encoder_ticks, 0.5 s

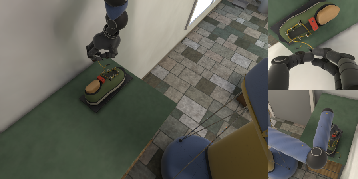R joints 102 50 -114 119 -74 -24 138, 738 -335 201, 36 -17 -92, 89 36 28, 0, tips 0 -9 158, 15 8 159, -15 6 159. Torso joints 817. Base. Camera 585 218 792, -2 -54 -84, -100 -4 5
3206,2622,749,3405,1203,1774,3617,0,0,-9,158,15,8,159,-15,6,159,817,0,0,2048

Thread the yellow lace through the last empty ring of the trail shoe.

3198,2616,749,3402,1204,1759,3636,0,0,-8,158,15,6,159,-15,5,158,817,0,0,2048
